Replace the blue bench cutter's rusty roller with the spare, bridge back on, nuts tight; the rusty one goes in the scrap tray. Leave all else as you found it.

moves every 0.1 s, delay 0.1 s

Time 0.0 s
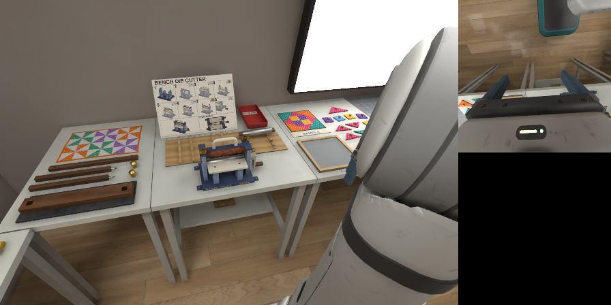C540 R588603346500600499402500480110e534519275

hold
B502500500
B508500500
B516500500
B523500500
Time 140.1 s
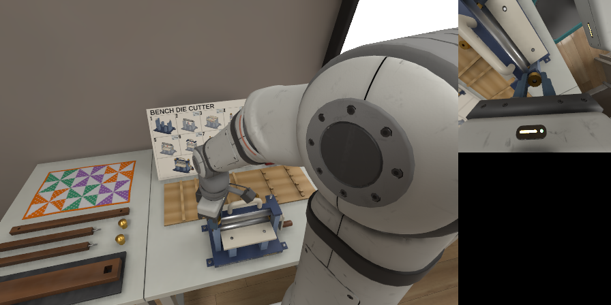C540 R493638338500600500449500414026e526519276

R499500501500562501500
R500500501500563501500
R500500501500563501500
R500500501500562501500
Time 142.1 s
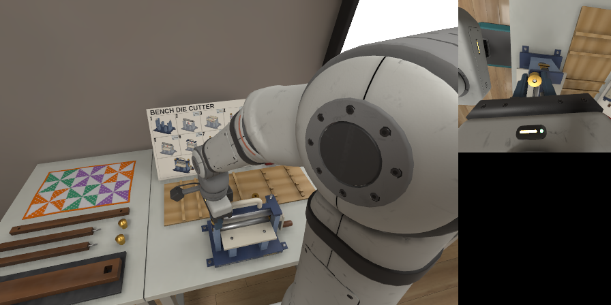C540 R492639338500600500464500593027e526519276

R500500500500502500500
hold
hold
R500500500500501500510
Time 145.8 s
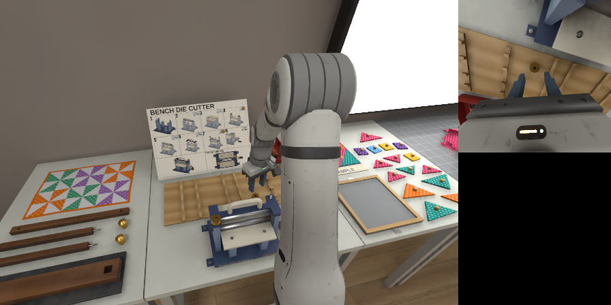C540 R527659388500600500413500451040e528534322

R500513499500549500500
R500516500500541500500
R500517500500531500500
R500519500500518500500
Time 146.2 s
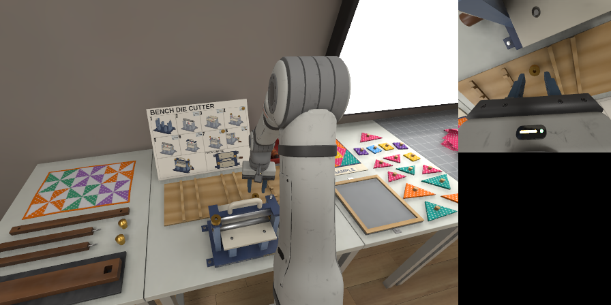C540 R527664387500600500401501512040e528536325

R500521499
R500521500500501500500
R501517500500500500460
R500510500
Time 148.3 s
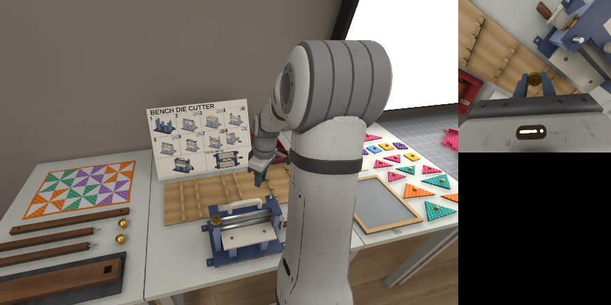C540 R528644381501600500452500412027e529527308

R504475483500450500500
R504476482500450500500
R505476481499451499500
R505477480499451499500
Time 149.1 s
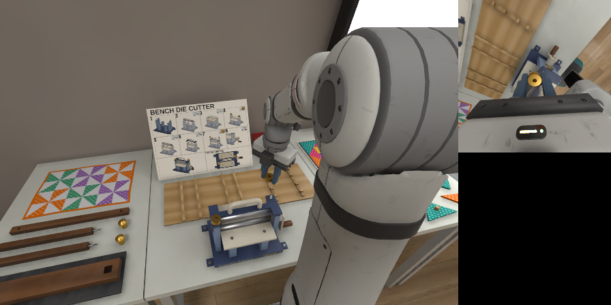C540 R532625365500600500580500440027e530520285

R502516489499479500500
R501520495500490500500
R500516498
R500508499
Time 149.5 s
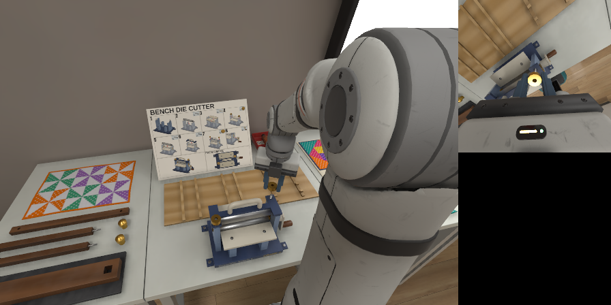C540 R533629360500600500596500471027e530520282

R500503500
hold
hold
hold
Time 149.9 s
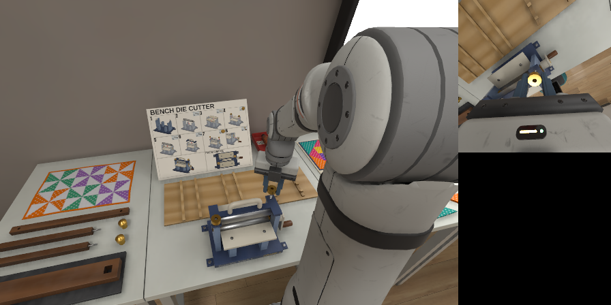C540 R533632360500600500596500471027e530520283

R501501501
R501503502
R501505502
R500505501
R500505500
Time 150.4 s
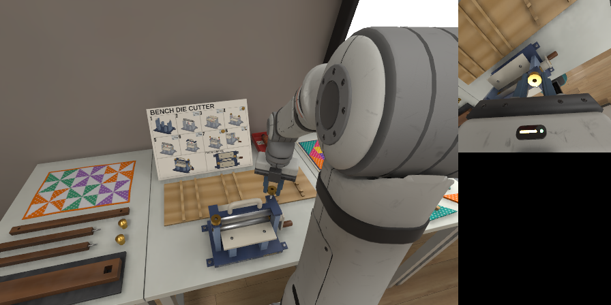C540 R533633360500600500596500471027e531520285

R500504500
R500505500
R500506500
R500500500
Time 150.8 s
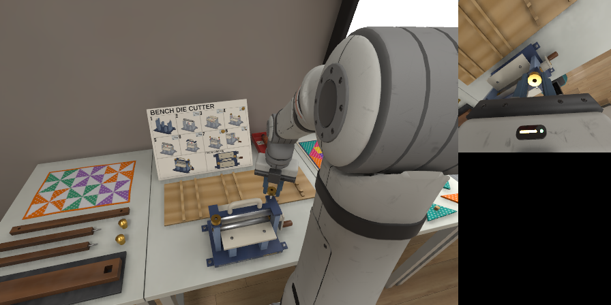C539 R533634361500600500596500471027e531520286

hold
hold
hold
hold
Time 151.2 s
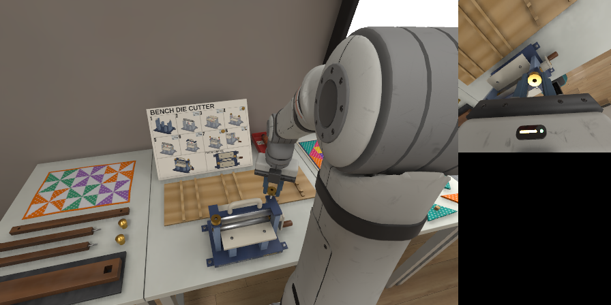C540 R533634360500600500596500471027e531520286

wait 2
R501500499
R501501500
hold
R500501502
R499501501
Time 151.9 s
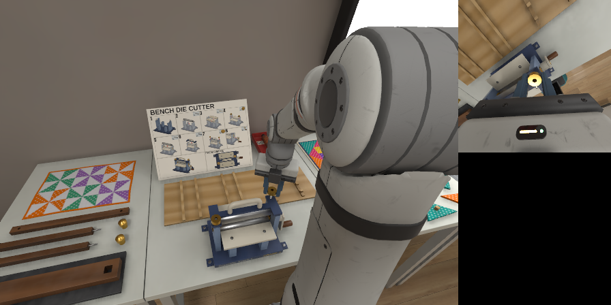C540 R534634360500600500596500471027e531520286

R498501500
R498502499
R499502498
R500502498
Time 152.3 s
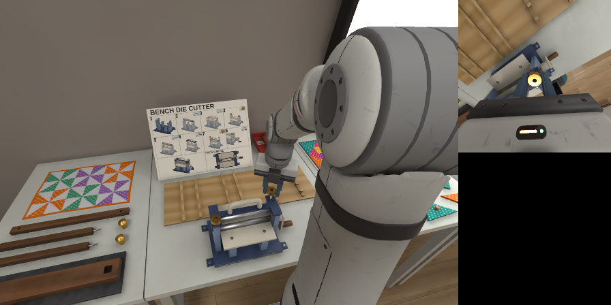C540 R533634360500600500596500471027e531520285

R501502498
R501504499
R501505500
R500505502
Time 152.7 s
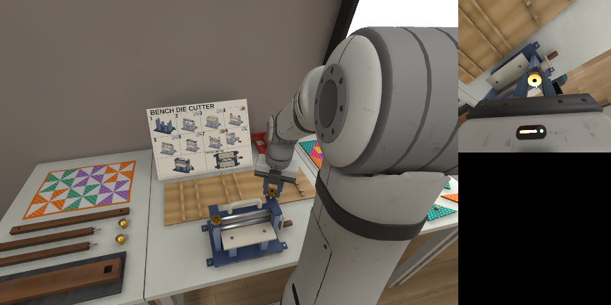C540 R533635360500600500596500471027e531520286

R500503502
R500503502
R500503502
hold
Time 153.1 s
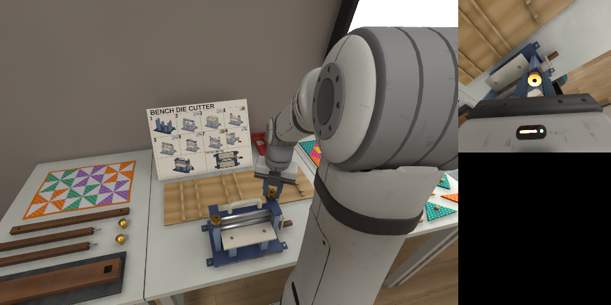C540 R533636360500600499596500471027e531520287

R500501502
hold
hold
R500500502501514500500
R500501502501531500500
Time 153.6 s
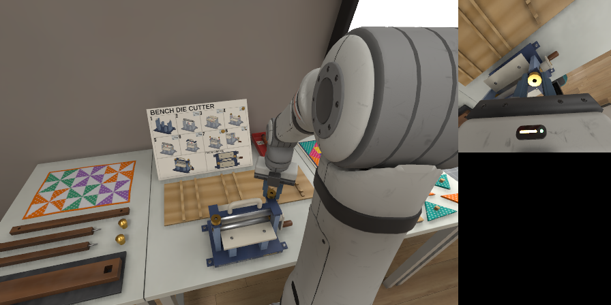C539 R533637360500600499593500464027e531520287

R500501502501546500500
R500501501500555500500
R500501501500560500500
R500501501501561500500
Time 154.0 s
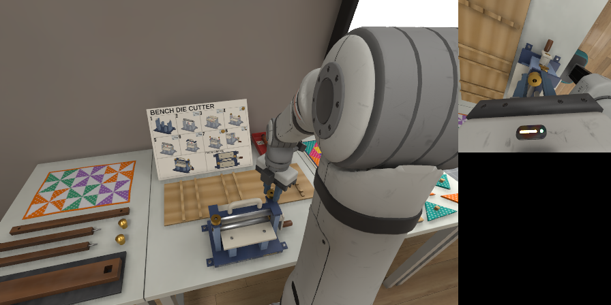C540 R533637360500600499555500416027e531520287

R500501501501561500500
R500501501500561500500
R500501501500561500500
R499501501501561500500
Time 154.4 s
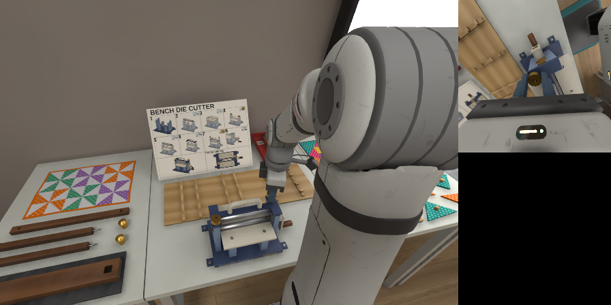C539 R534637359500600499461500408027e531520287

R499501501501561500500
R499501501501561500500
R499501502501562500500
R499501502501562500500
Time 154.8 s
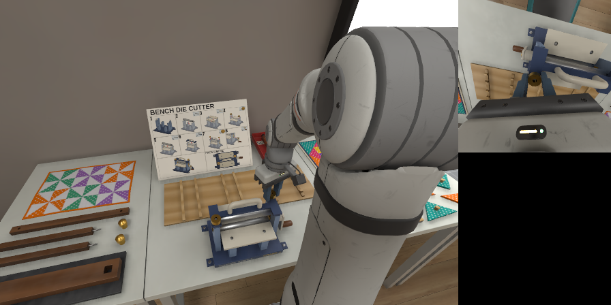C540 R533637359500600499404500471027e531520287

R499501502501561500500
R499501502501561500500
R499501502501561500500
R499501502501561500500
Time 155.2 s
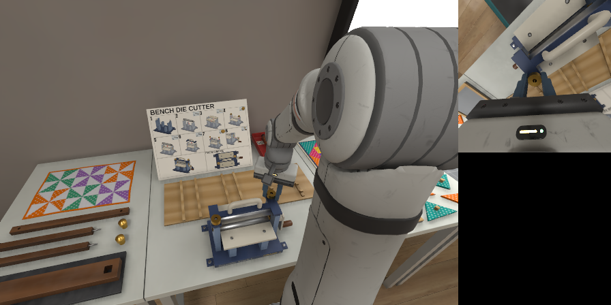C539 R533637359500600499416501555027e530520287

R499501502501561500500
R499501503501561500500
R500501503501561500500
R500501503501561500500
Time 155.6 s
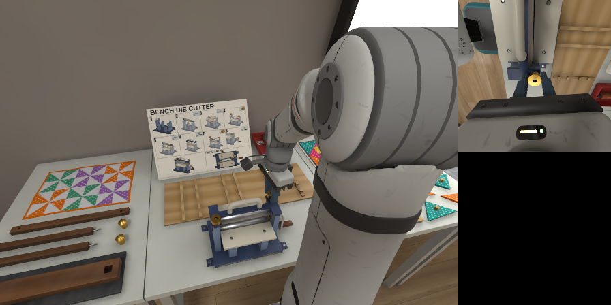C539 R533637360500600499488501599027e530520288

R500501503501561500500
R500501503501561500500
R500501503501561500500
R500501502501560500500
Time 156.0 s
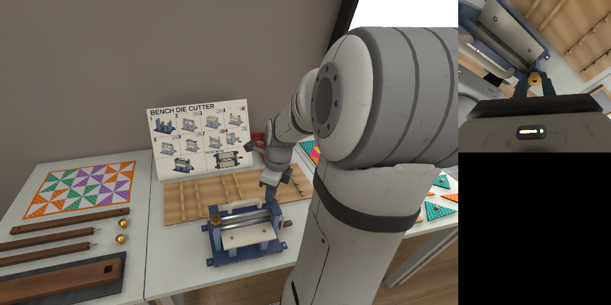C539 R533637360500600499559501580027e531521288

R500501502501552500500
R500501502501538500510
R500501502501509500508
R500501502501479499500
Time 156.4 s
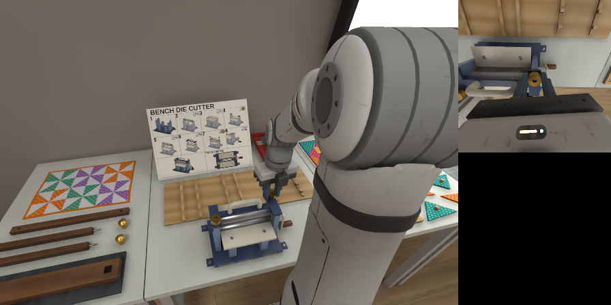C539 R533637360500600499596500529027e531521288

R500501502501456499500
R500501502501443500500
R500501501500438500500
R500501501500437500500
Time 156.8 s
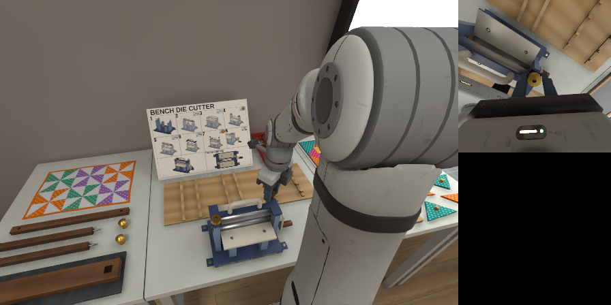C540 R533637360500600500558500581034e531520288

R500499500500437500500
R501499500501438500500
R501500500500438500500
R500500500500438499500
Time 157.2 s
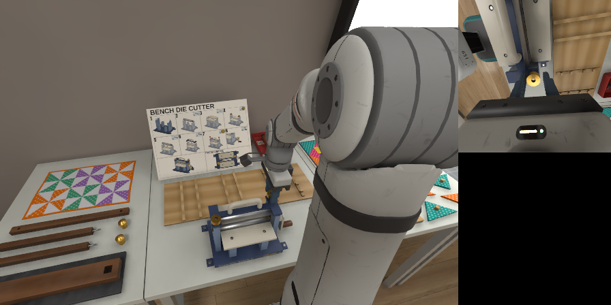C540 R533637360500600500462500592035e531521288

R500500500500438499500
R500500500500438500500
R500500500500437500500
R500500500500437500500
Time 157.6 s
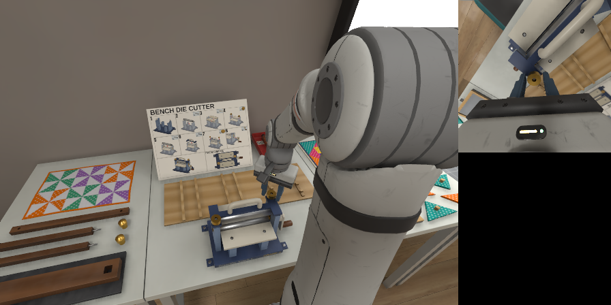C540 R533637360500600500408500538035e531521287

R500499500500438499500
R500499500500438499500
R500500500499438499500
R500500500499438500500
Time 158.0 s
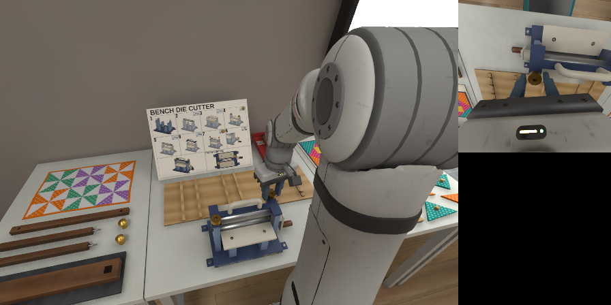C540 R533637360500600500413500451035e531520287

R500500500500437500500
R500500500500437500500
R500500499500438499500
R500500500500438500500
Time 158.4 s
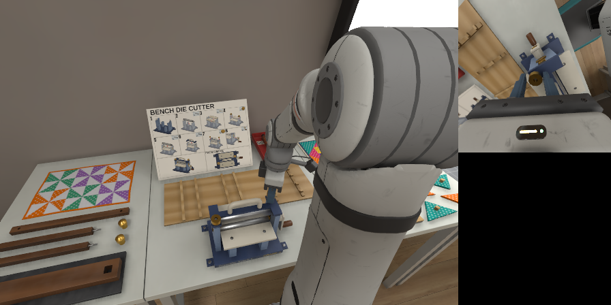C540 R533637360500600500485500401035e531521288

R500500500500438500500
R500500500500439500465
R500500500500447499500
R500500500500461500500
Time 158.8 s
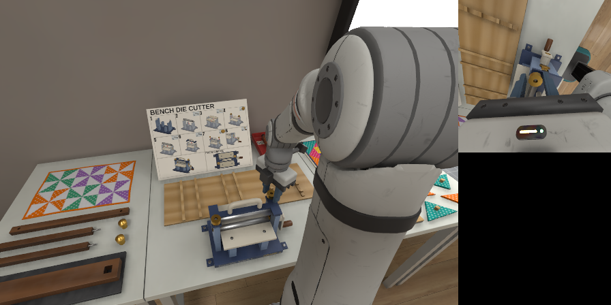C540 R533637360500600500572499431027e531521288

R500499502500492500500
R500499501500522500500
R500499502501545500500
R500500502501558500500
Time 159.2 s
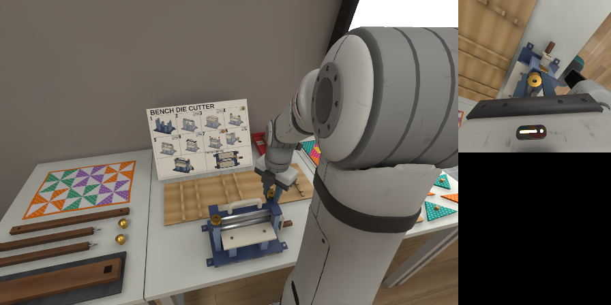C540 R533637360500600499566499425027e531521288

R499500502501563500500
R499500502501563500500
R499500502501563500500
R499500502501564500500
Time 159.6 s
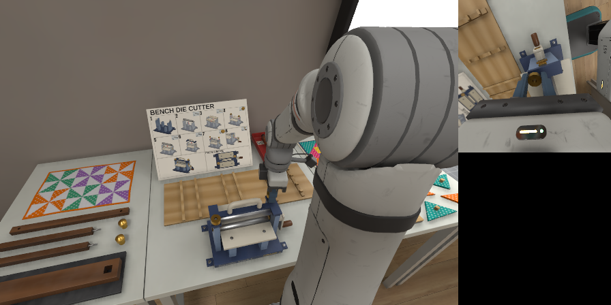C539 R533637360501600499485499401027e530521288

R499500502501564501500
R499500502501563500500
R499500502501563500500
R500500503501564500500
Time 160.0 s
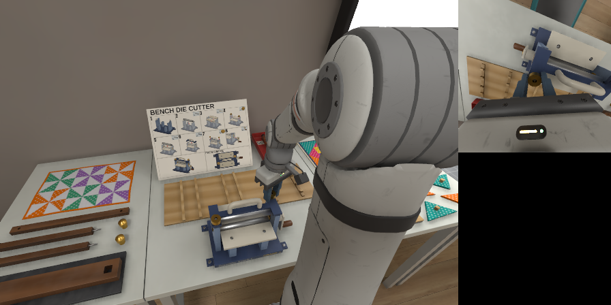C540 R533637359500600499408500460027e530521288

R500500503501564500500
R500500503501564500500
R500500502501564500500
R500500502501563500500
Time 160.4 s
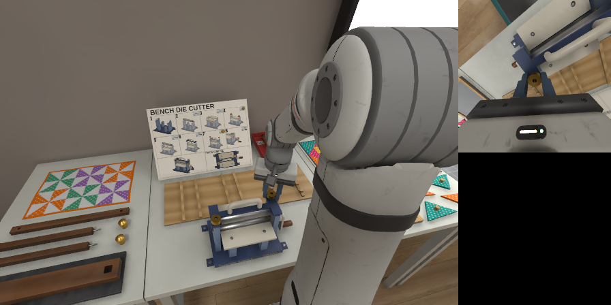C540 R533637360500600499412501548026e531521288

R500500502501563500500
R500500502501564500500
R500500502501564500500
R500500502501564500500
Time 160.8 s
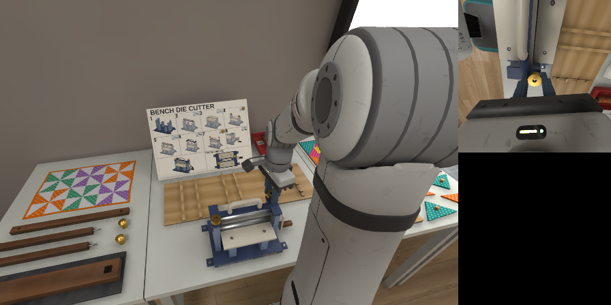C540 R533638360500600499483501598026e531521288

R500500502501564500500
R500500502501563500500
R500500502501563500500
R500500502501562500500
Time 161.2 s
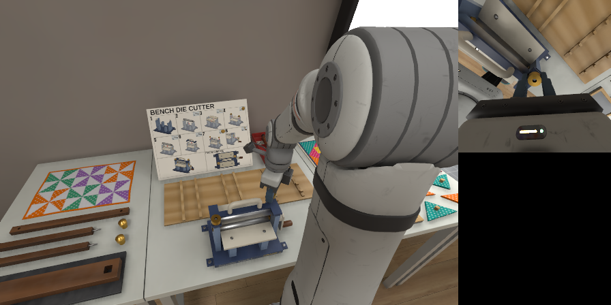C540 R533638360500600499566501575026e531521288

R500500502501554500500
R500500502501543500500
R500500502501525500500
R500500502501510500500
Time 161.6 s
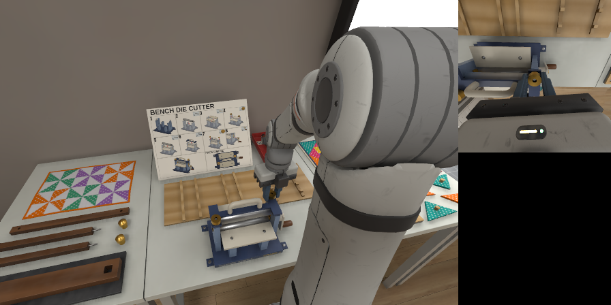C540 R533638359500600499597500525026e531521288

hold
hold
R500500500500500500500
hold
hold
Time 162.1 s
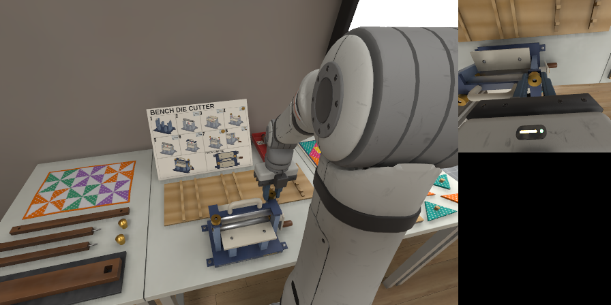C540 R533638359500600499597500523026e531521287

hold
R500500501500486500510
R500500502501469499509
R500500502501453499500
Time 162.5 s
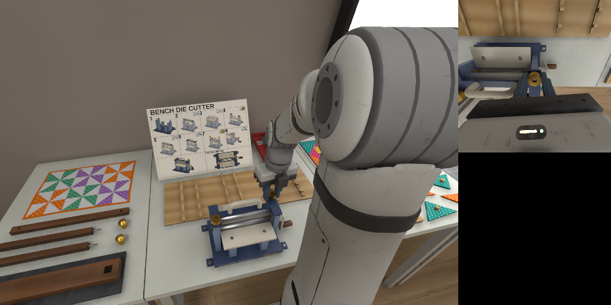C540 R533638360500600500590500543028e531521288

R500500502500444500500
R500499500499439500500
R500499500500438500500
R500500500500437500500
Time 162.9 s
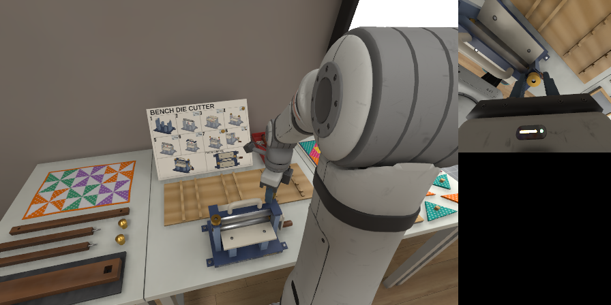C540 R533637360500600500538500592035e531521288

R500500500500438500500
R500500500500438499500
R500500500500438499500
R500500500500437500500
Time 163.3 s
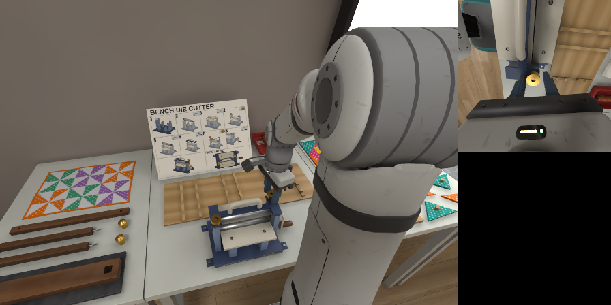C540 R533638360501600500442500581035e531521288

R500500500499437500500
R500500500500438500500
R500500500500438499500
R501499500500438499500
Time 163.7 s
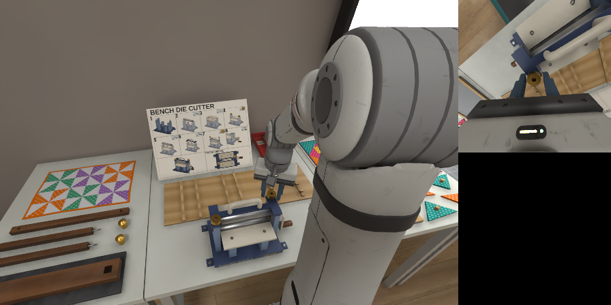C540 R533638360500600500400500505035e531521288

R500499500500438500500
R500500500500438500500
R500500500500437499500
R500500500500437499500
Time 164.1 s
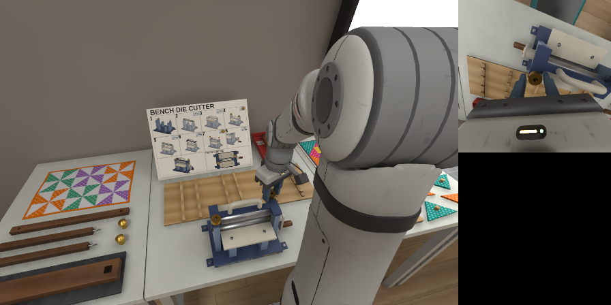C540 R533638360500600500434500425035e531521288

R500500500499438499500
R500500499499438500500
R500500500500438500500
R500500500500438500500
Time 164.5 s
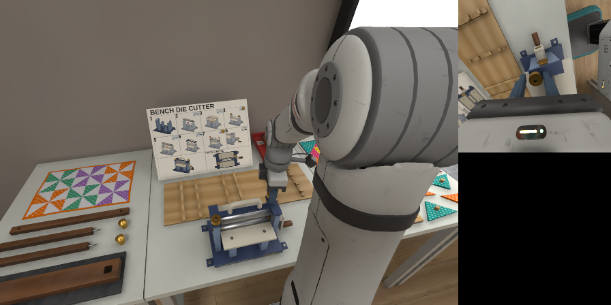C540 R533638360500600499507499400035e531521288

R500500500500439500465
R500500500500447500500
R500499500500461500500
R500499500500492500500
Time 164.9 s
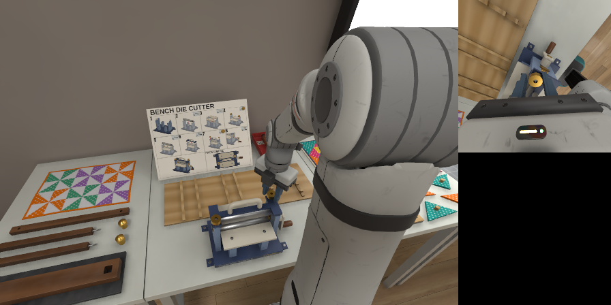C540 R533638360500600499580500440027e531521288

R500499501501522500500
R500499501501545500500
R499499501500557500500
R499499502500562500500
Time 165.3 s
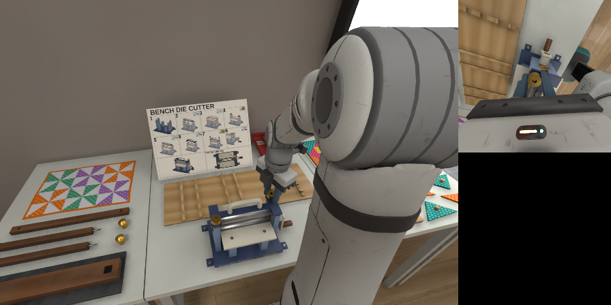C540 R533638360500600500549499413026e531521288

R499499502501563500500
R499499502501563500500
R499500502501563500500
R499500502501563500500
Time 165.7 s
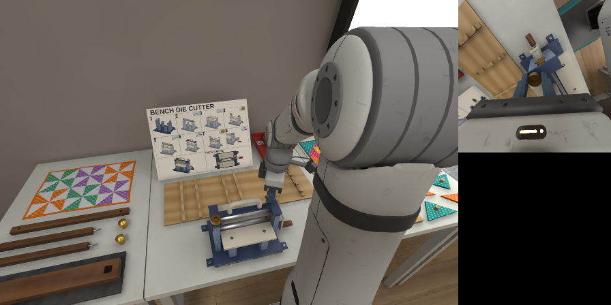C540 R533638359501600499463500407026e530521288

R499500502501563500500
R499500503501564500500
R499500503501564500500
R500500503501563500500
